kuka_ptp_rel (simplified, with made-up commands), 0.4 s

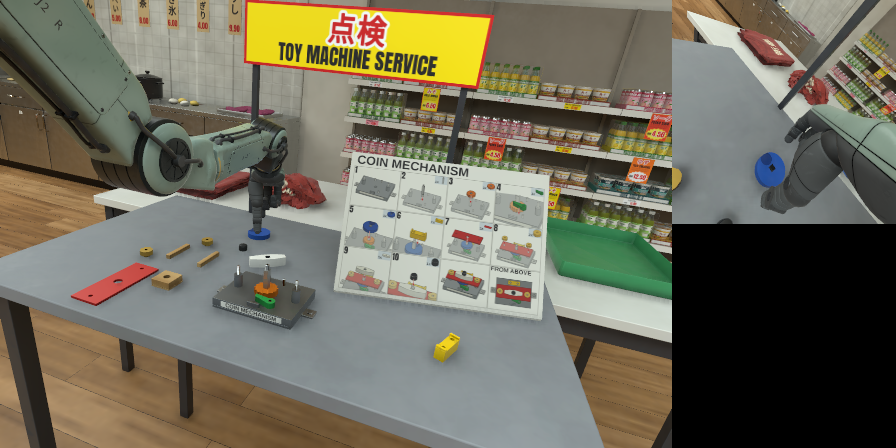R joints 15 34 60 15 -60 -25, 781 -121 48, 0 0 -100, 99 12 0, 60, tips 19 2 149, 20 110 150, 8 53 89, -13 48 80. Torso joints 773. Base. Camera -176 -342 419, 94 2 -35, 6 -99 10

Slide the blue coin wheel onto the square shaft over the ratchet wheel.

PTP_REL {A1 -0.15, A2 -0.16, A3 -2.39, A4 -0.31, A5 2.73, A6 0.52}
GRIP(54.1)
SET_thumb({thumb_x 0.0, thumb_y 5.3, thumb_z 0.0})
SET_index({index_x -0.1, index_y -5.2, index_z 0.0})
